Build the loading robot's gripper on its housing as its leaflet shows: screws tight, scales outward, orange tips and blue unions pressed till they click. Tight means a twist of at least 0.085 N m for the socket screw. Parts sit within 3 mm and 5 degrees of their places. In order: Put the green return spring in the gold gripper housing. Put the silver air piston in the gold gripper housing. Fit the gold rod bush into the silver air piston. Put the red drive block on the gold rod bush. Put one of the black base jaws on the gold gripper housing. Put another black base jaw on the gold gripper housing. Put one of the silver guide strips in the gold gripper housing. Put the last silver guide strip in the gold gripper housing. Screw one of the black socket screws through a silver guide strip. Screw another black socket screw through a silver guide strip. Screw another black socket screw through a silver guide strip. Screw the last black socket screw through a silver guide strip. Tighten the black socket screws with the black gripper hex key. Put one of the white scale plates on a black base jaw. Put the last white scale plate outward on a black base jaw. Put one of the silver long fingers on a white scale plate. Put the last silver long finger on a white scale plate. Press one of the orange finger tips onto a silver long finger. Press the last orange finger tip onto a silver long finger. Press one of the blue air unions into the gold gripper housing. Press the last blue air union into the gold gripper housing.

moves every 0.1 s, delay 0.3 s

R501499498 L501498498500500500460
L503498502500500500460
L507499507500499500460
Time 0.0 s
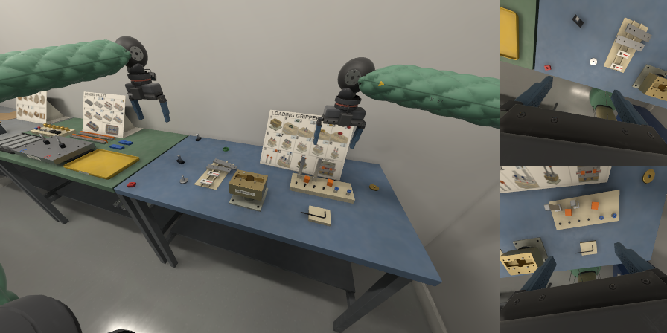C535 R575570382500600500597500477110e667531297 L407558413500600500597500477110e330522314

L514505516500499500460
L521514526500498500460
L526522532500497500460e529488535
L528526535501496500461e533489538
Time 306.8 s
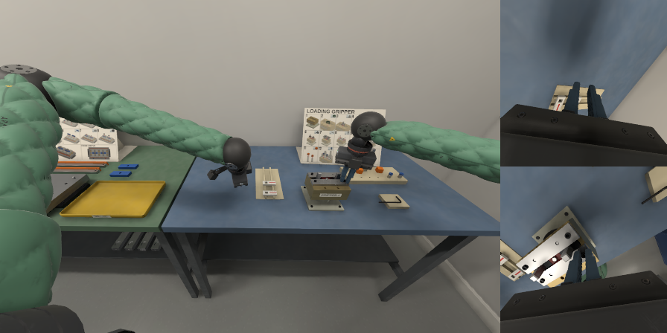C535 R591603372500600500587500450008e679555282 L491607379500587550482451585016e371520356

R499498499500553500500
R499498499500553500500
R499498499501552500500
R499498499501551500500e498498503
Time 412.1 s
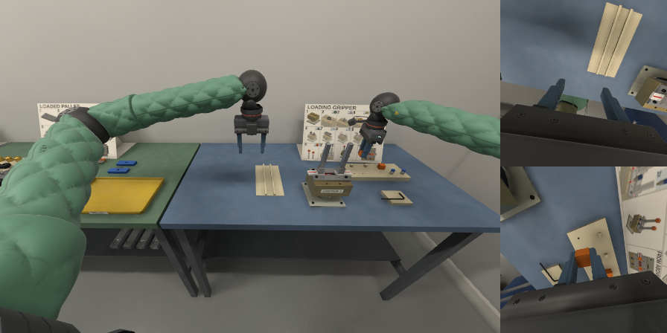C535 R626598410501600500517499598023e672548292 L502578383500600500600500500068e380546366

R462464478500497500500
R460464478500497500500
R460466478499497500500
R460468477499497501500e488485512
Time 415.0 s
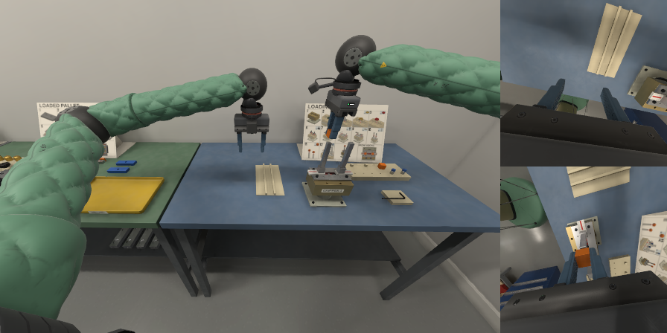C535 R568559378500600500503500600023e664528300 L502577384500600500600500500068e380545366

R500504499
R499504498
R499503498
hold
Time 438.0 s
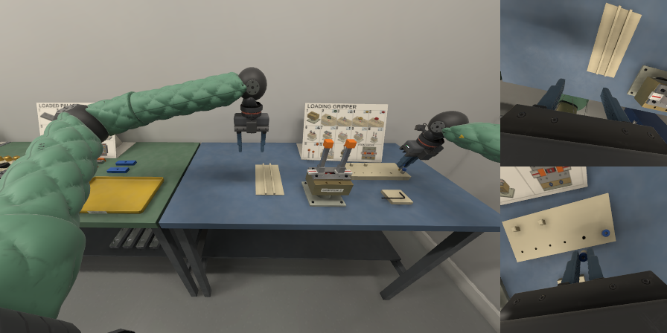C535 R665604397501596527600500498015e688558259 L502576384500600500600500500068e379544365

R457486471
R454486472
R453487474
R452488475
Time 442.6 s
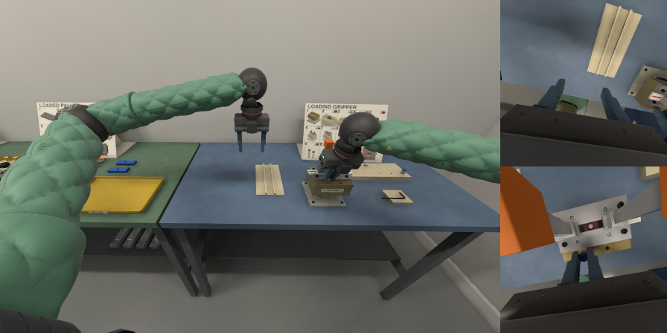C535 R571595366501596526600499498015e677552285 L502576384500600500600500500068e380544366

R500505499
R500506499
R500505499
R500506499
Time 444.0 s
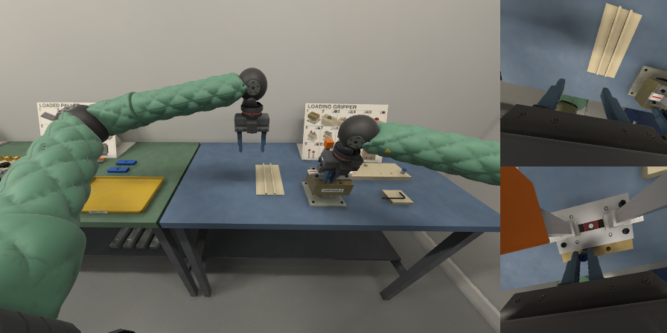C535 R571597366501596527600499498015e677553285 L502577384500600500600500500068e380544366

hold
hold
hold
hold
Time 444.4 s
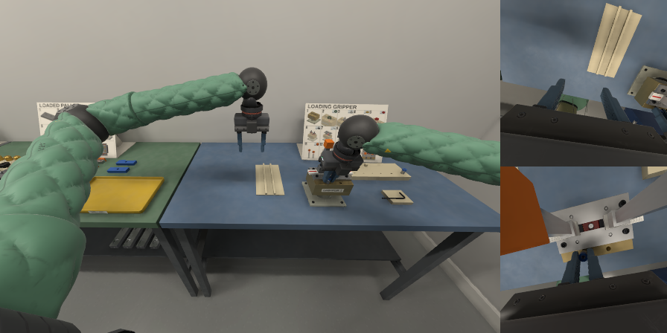C535 R571597366501596526600500498016e677553285 L502576384500600500600500500068e380544366

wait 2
R500492500500500500503
R502485498
R511483488e507492488
R523484479 Le503505502
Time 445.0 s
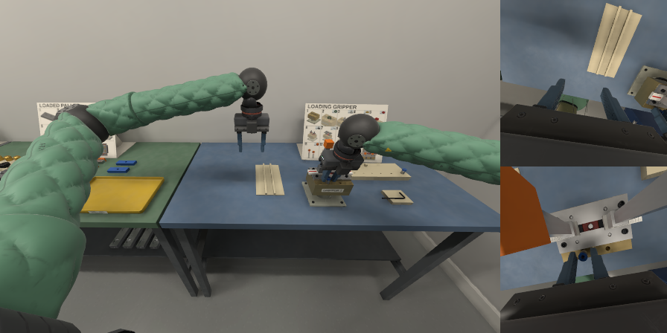C535 R571597366501596526600499498026e677553285 L502576384500600500600500500068e380544366

R538490482e519500462 L500498498501500500500
R549498490
R554498498
R553503503
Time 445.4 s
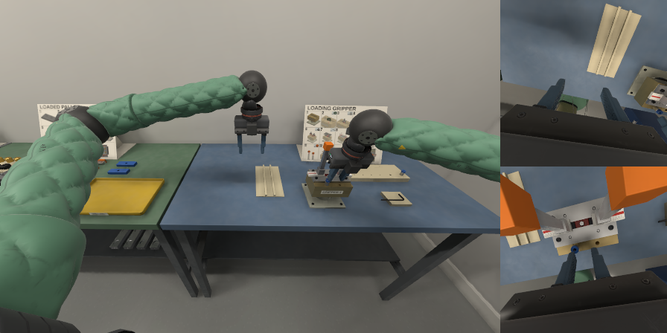C535 R577591362501596527600499498029e681551278 L502578384500600500600500500068e380545365

R554503507
R551503510
R552504512e506503478
R551504513
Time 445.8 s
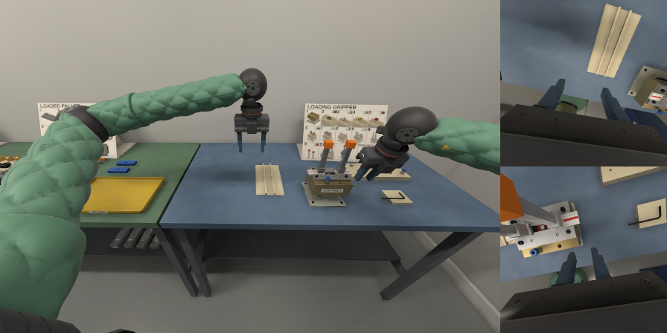C535 R596590360501596527600500498029e688552259 L502577384500600500600500500068e380545366

R551505516
R549506517
R549506519
R547506520
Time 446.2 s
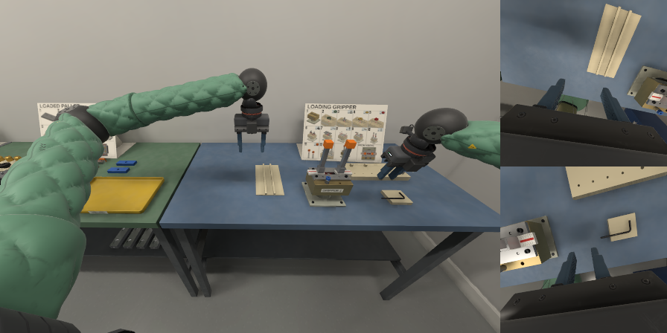C535 R623593366501596526600500498029e692553247 L502577384500600500600500500068e380545366

R547507522
R545507523e498502511
R544508525e497501516
R544509527
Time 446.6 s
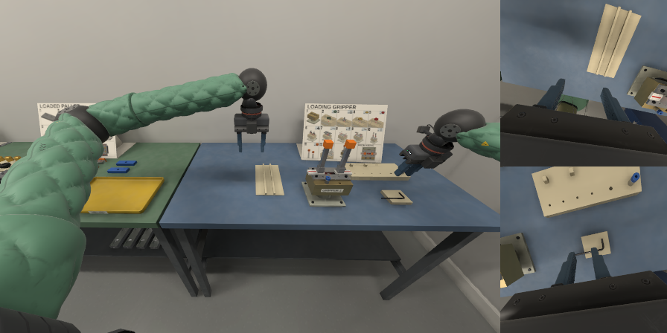C535 R645597374501597526600500498029e692555243 L502577384500600500600500500068e379545366

R540510530
R537510534
R529511536
R519510536
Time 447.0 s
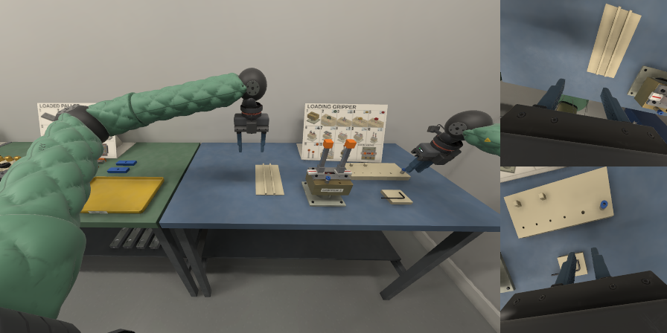C535 R663600384501597526600500498029e691556247 L502576384500600500600500500068e379545366

R507506529
R499503519
R496500508501500500500
hold
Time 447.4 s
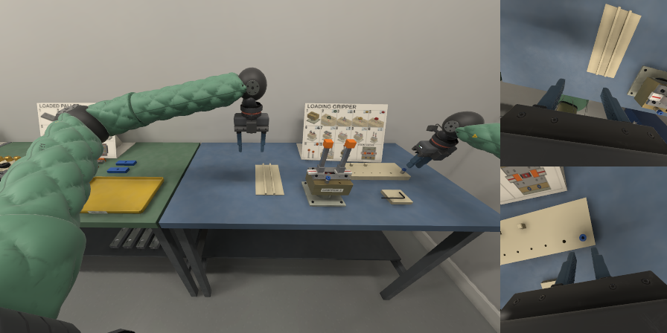C535 R680607401501597526600500498029e688558259 L502576384500600500600500500068e379545366

hold
hold
hold
hold
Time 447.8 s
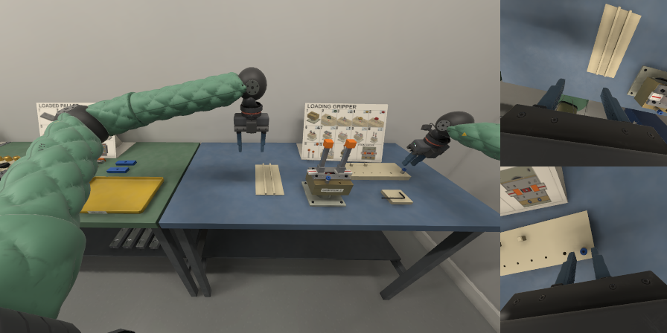C535 R680608406500596527600500498029e686559264 L502576384500600500600500500068e379544365

R498498500
R498497500
R498497500
hold
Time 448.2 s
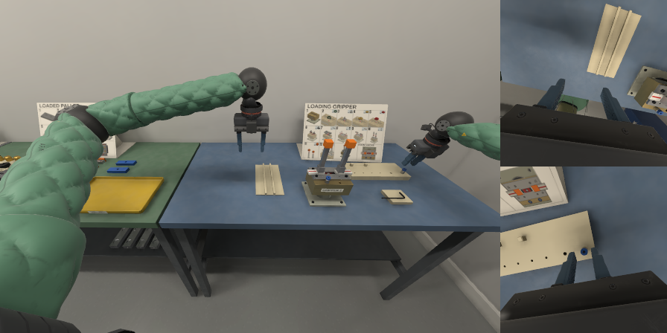C535 R680608406500596527600500498029e686559264 L502576384500600500600500500068e379545366

hold
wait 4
R499506499e497501509
R500514499
R500518499
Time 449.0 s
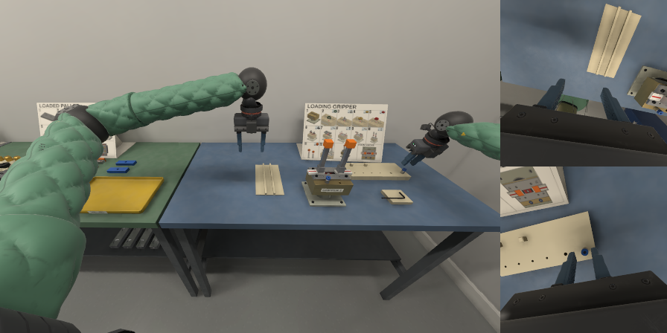C535 R680608406500596527600500498029e686559264 L502576384500600500600500500068e379545366

R499519499
R499513499
R499505499
hold
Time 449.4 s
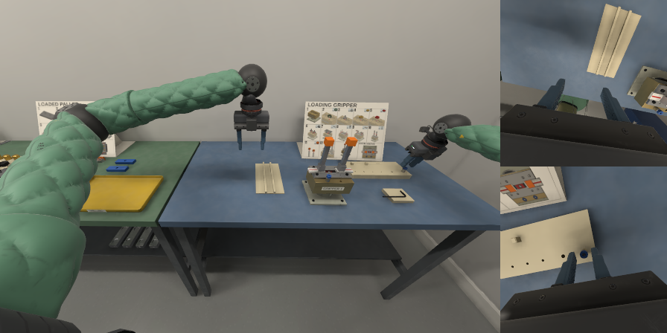C535 R680612406500596527600500498029e686558264 L502574384500600500600500500068e380544366

hold
hold
hold
R499498500500500500471
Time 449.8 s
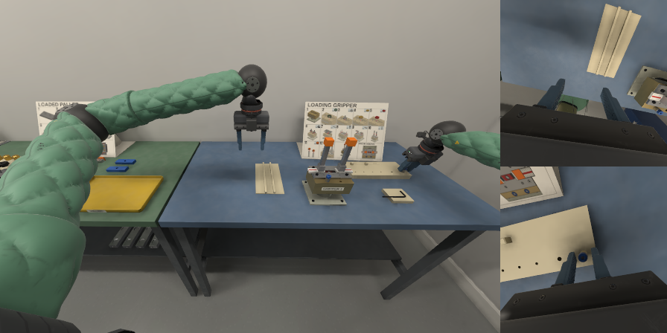C535 R680616406500596527600500498029e686560264 L502575384500600500600500500068e379544366

hold
hold
hold
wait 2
R499490499
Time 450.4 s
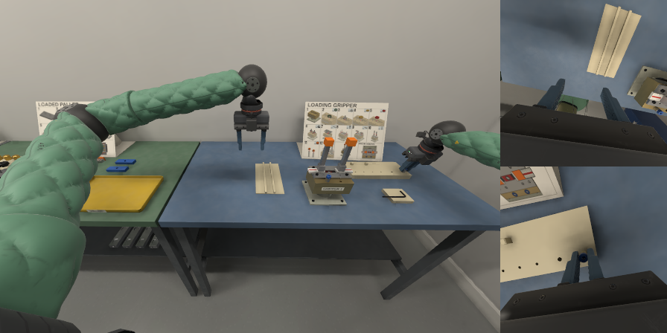C535 R680616406500596527600500498015e686560264 L502575384500600500600500500068e379544366

R498482498
R496471492
R492463484
R480463477
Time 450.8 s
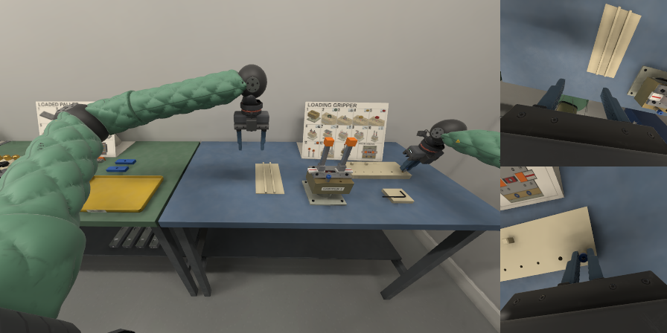C535 R680614406500596527600500498015e686559264 L502575384500600500600500500068e379544366

R466468472
R458473471
R455478473499500500500
R453481475e500493498
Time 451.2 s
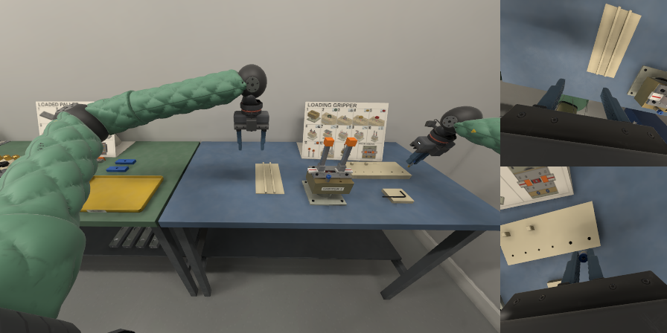C535 R674600399501596527600500498015e688555259 L502575384500600500600500500068e379544366

R452481477 Le504503502
R452482477
R450482477
R449486477
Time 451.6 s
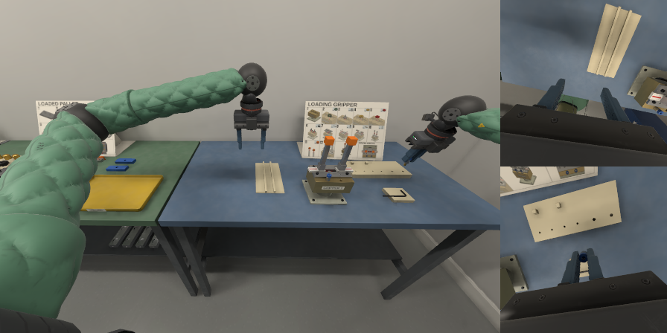C535 R654589387501596527600499498015e690550252 L502573384500600500600500500068e380542366

R447486478
R448488480
R447489480
R446491481
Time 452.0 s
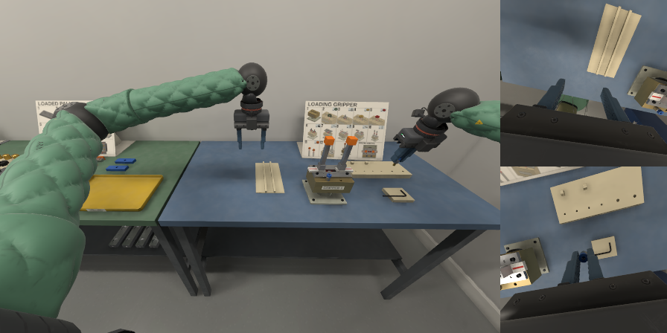C535 R633583378501596527600499498015e690548252 L502573384500600500600500500068e380543366

R447493482
R446495484e490494529
R446499487e488494532
R450508492e486499535
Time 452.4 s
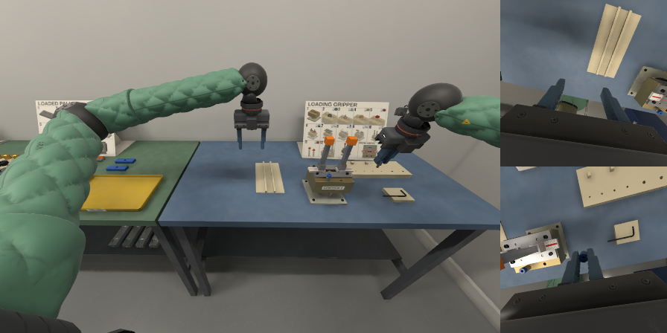C535 R610580369501596527600499498015e689546257 L502573384500600500600500500068e380543366

R457516497
R473515501
R488514503
R496506501
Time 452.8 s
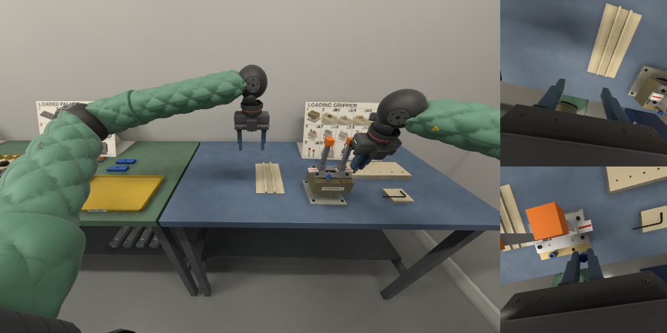C535 R588583365501596526600499498015e684546269 L502575384500600500600500500068e380544366

hold
hold
hold
hold
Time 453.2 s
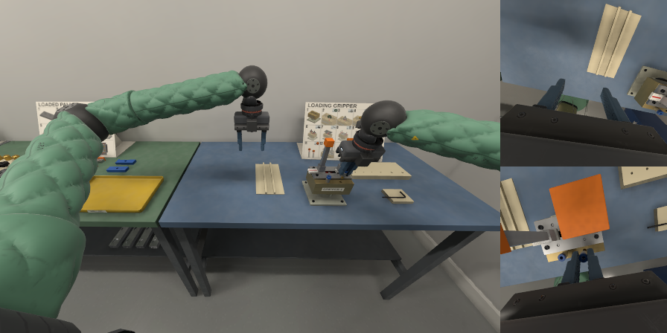C535 R583589366501597526600500498015e682548275 L502575384500600500600500500068e380543366

hold
R500499499
hold
hold
hold
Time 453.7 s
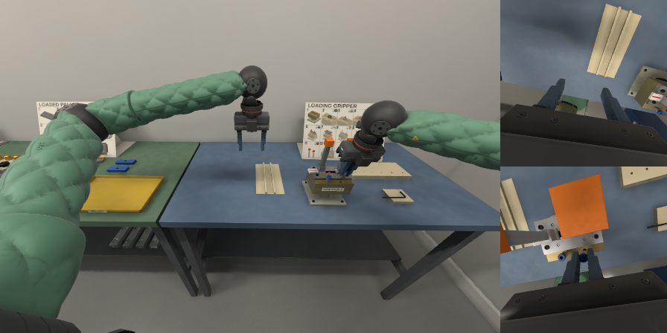C535 R583589366501597526600500498015e682548275 L502575384500600500600500500068e380543366

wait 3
R499505499507501499500
R499510499513501498500
R499509498510500499500
R499505498
